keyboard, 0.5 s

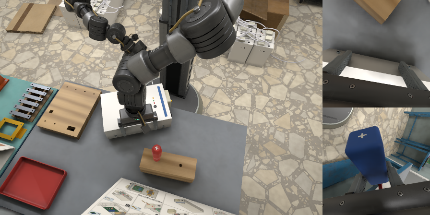R -59 767 671, 64 71 -31, 77 -62 16, 42. L -80 734 335, 2 99 -10, -97 0 -22, 109. Base. Camera 794, 0 86 51, 100 0 0

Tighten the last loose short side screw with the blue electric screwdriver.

R> a1 w3 k2 j6 x10
